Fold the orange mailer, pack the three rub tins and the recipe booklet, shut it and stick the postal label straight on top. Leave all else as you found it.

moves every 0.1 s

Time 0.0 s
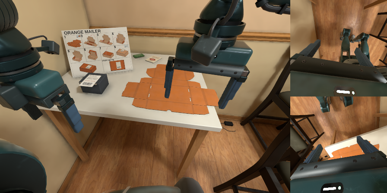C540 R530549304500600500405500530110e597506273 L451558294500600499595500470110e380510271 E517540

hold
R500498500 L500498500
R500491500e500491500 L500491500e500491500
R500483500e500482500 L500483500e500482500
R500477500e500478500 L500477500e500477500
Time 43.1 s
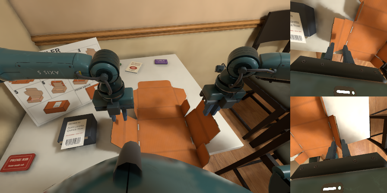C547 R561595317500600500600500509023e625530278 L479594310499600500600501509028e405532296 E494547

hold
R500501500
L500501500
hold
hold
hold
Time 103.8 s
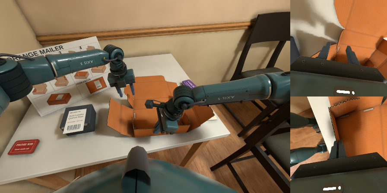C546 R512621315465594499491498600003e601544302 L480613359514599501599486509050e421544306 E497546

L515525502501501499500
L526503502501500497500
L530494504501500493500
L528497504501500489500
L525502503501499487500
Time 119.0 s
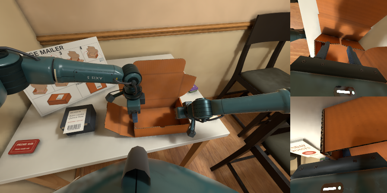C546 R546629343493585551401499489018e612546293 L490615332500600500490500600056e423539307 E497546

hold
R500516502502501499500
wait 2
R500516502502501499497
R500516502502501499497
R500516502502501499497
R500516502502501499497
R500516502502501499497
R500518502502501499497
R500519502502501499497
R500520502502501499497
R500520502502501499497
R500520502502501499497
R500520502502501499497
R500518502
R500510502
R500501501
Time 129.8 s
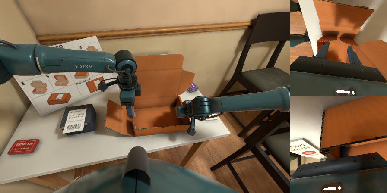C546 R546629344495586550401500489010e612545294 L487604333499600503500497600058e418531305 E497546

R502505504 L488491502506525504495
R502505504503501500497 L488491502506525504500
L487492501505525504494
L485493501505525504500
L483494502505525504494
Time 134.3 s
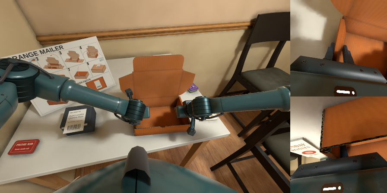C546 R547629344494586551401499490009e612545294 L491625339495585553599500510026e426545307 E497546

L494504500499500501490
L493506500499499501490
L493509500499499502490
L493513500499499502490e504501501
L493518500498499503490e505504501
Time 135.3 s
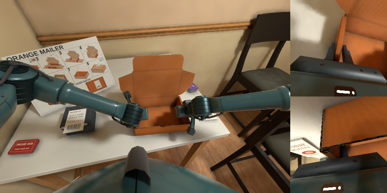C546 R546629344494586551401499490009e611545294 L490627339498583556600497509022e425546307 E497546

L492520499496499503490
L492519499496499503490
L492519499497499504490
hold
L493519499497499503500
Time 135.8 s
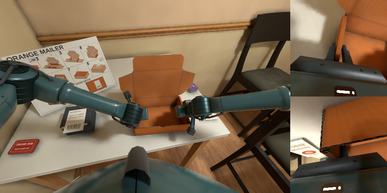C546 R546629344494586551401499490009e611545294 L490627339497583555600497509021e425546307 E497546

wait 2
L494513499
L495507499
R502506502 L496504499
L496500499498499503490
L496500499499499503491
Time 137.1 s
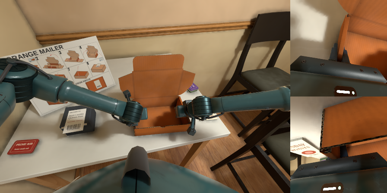C546 R546628344494586551401499490009e612545293 L488627338494585553600500510009e425545307 E497546

hold
hold
L500505500500499500507
L499509500
L498513500
L497517500
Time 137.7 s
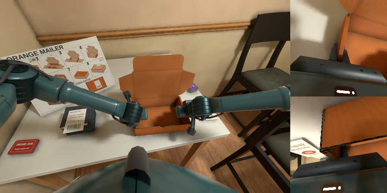C546 R546629344494586551401499490009e612545294 L489628339495585553600500510010e425546307 E497546

L495518500500500501500
L493518500501500503510
hold
hold
hold
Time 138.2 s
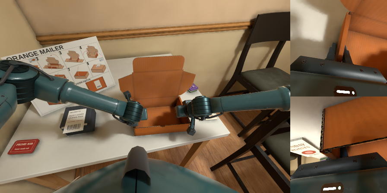C546 R546629344494586551401499490009e611545294 L488629338494586550600501510020e425546307 E497546

L494516501503500502500
L494516501503500502491
hold
hold
hold
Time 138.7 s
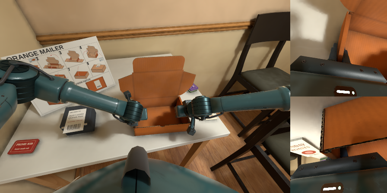C546 R546628344494586551401499490009e611545294 L488629338494587550600502510011e425546307 E497546

hold
R504512503503501498500
R506518504503502497505
R507519504
L494516501504500502503
hold
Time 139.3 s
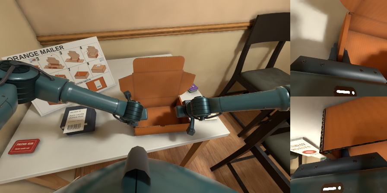C545 R547629345496586551400501490014e611545295 L488629339494586550599502510014e426546308 E497546

R505518504503501499506 L494515501503500502506
R505515504 L494514501
R505512504503501499504 L495510502504500501504
R503505504503501501500 L498504504504501500500
R501498504503501502507 L500497507504501498507
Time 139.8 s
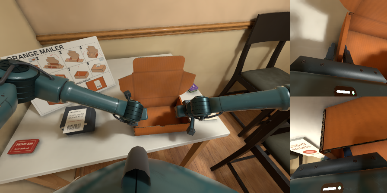C546 R547628344496586551400501491024e611545294 L488629338493586550599502510024e426545307 E497546

R500490504503500502500 L501489507
R500482502502500501504 L501481503502501499504
R500471496498500500500 L501471496498501499500
R500465493493500499505 L501465493493501499505
R502463492489500499500e503472496 L500463492489500499500e495487499
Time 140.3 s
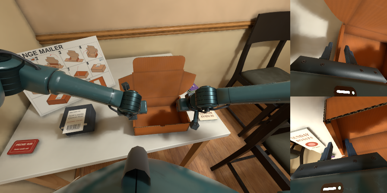C546 R547616343496588548400500492041e614538291 L488616338496588548600500509040e422538306 E497546

R507465491487500499511e501483497 L496465491487498499508e489476495
R525475493488500499500e515483482 L483475485487489497500
R546489494490500500519e523489470 L470485480488480496507
R555495494490500500500e525496465 L463491476488475496500
R554496496488500499529 L462490476488473496508
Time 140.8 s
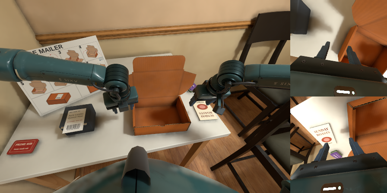C546 R564604339497596529400500492068e623530279 L477603329493597525594499534055e410530301 E497546

R545498506487500498500 L464491476488474494500e466496480
R535502518486500498528 L465491476488474493507
R517511529486500499500 L466491476489474492500
R503520532488501499515 L468492478490476493500
R498527521492501499500 L480495486494485496500
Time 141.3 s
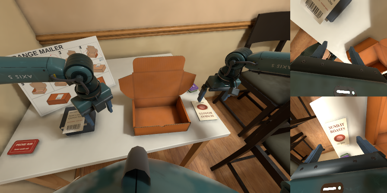C546 R579609349499600504400499492110e618531286 L459598316499600502568499574070e391530287 E497546

R499528507495500499500
R501519500
hold
hold
hold
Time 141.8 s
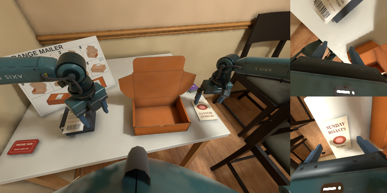C546 R579616351500600500400500492110e615534290 L457597315500600500564500576070e389530286 E497546

hold
hold
R499519501
R499537501
R500538501
R500527500
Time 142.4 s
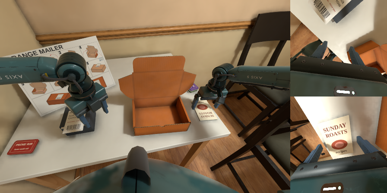C546 R578628351500600500400500492110e612540293 L457598315500600500565500576070e389530286 E497546

R500514500
hold
hold
R500501500500499500468
hold
hold
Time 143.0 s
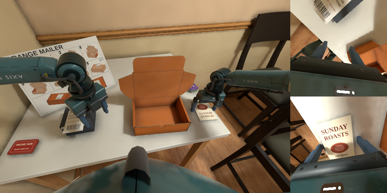C546 R578631352500600500400500492110e612541294 L457598315500600500565500576070e389530286 E497546

hold
hold
hold
hold
hold
hold
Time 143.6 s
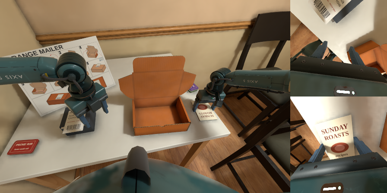C546 R579631352500600500400500492089e612541293 L457598315500600500565500576070e389530286 E497546

hold
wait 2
R500475500
R500450499e509475491
R501440496
R500446488
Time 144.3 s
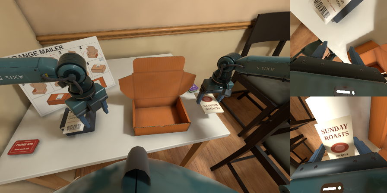C546 R579615351500600500400500491089e615534290 L457598315500600500565500576070e389530286 E497546

R497464471
R490482458
R471495469
R451500488e483493520
R441502499
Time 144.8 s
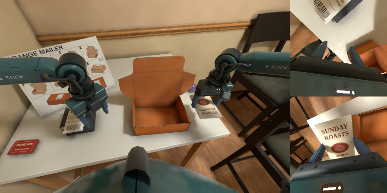C546 R563605337500600500400500492089e618529286 L457598315500600500565500576070e389530286 E497546

R440502501500499500500
R441503501
R440503502
R440502503e456500529
R443504502e455499525
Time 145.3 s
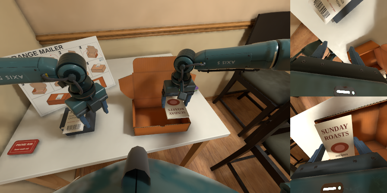C546 R534606338500600500400500491089e597528304 L457598315500600500565500576070e389530286 E497546

R453517502
R466533502
R482543502
R494546501
R501539500
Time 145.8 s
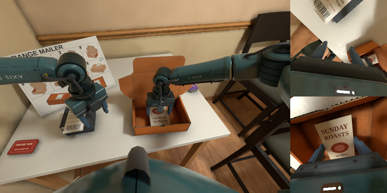C546 R518625338500600500400500491089e581538311 L457598315500600500565500576070e389530286 E497546

R502528500
R501514501
hold
hold
R501500500
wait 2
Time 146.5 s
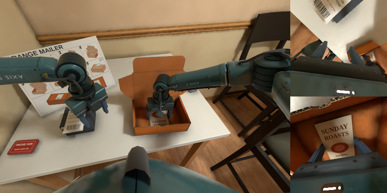C546 R518631339500600500400500491089e580542311 L457598315500600500565500576070e389530286 E497546

R500500500500500500517
hold
hold
hold
hold
hold
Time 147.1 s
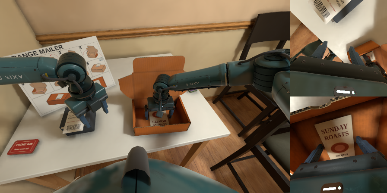C546 R518631339500600500400500491106e580542311 L457598315500600500565500576070e389530286 E497546

R502490499
R504470499
R506455499
R507452498e514471494
R520463498499503500500
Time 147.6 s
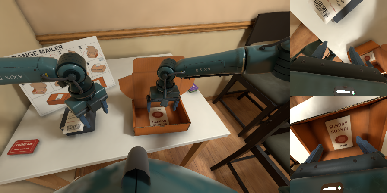C546 R520614338500600500400500491106e585532310 L457598315500600500565500576070e389530286 E497546

R542479498498509500500
R556491497497516500500
R555495496496522501500
R547496497495526501497
R541496497495528501500e527499479
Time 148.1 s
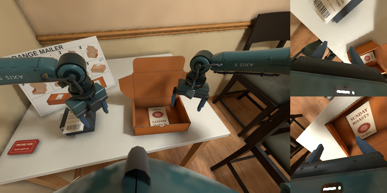C546 R548607336497600494404499529103e606530298 L457598315500600500565500576070e389531286 E497546

R536496498495527501500e523498480
R534496498495527502500e521499480
R534496498496528502500
R534496499496528502500
R532496501496527503497
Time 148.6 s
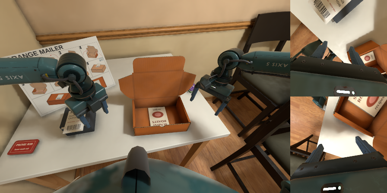C546 R567605336488599490432499573103e618530286 L457598315500600500565500576070e389531286 E497546

R529496505497527504500
R522497512497527504500
R515498521498528504500
R508499529498528504500
R504499535499527504500
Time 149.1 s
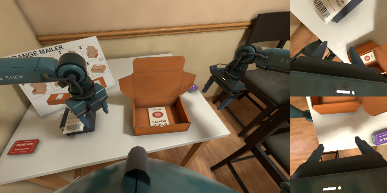C546 R576604346476597495479500598100e621532282 L457598315500600500565500576070e389530286 E497546

R503499538500527505496e489499514
R503499537500527505500
R504499538500528505496
R504500539501528504500
R504499538502527504500
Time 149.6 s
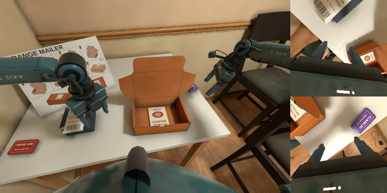C546 R578603367468594510530500595095e615533290 L457598315500600500565500576070e389530286 E497546

R504499537502527504500
R504500537503528504500
R503500538503528504500
R500500536504527503497
R493501534504527503500
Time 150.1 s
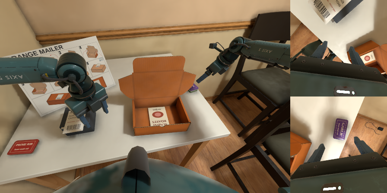C546 R579603387472591531574500567092e607535297 L457598315500600500565500576070e389530286 E497546

R485505531504527503497
R478512528504526502500e476497515
R479522521503521501500
R488529510502510500500
R498526502501503500500
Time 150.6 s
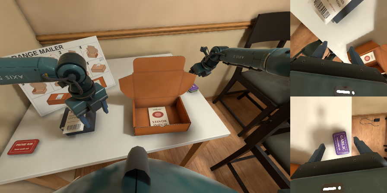C546 R571614398482589543592500538092e596538305 L457598315500600500565500576070e389530286 E497546

R501514500
hold
hold
hold
R500518502
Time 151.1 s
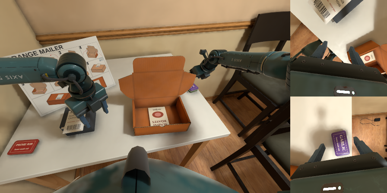C546 R571616398482588544593500538092e595540305 L457598315500600500565500576070e389530286 E497546

R500535503500501500500
R500537502
R501526501
R500513500
hold
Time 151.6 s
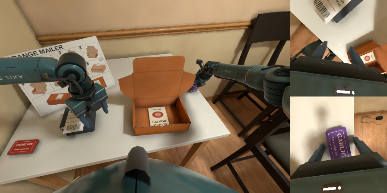C546 R571630399482588543593501537092e590550307 L457598315500600500565500576070e389530286 E497546

R500500500
R501500500500500500460
R501500500500500500460
R500500500500500500460
R500500500500500500465
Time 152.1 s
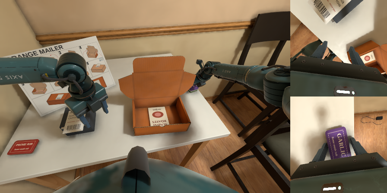C546 R571630399482588544593500537069e590550307 L457598315500600500565500576070e389530286 E497546

hold
hold
hold
hold
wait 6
R499474502500496500500
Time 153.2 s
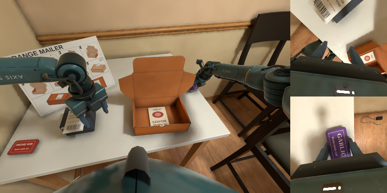C546 R571630399482588544593500537059e590550307 L457598315500600500565500576070e389530286 E497546

R498448503500492500500
R502436499500487500500
R506446493500484500500
R505468495500489500500
R502489499
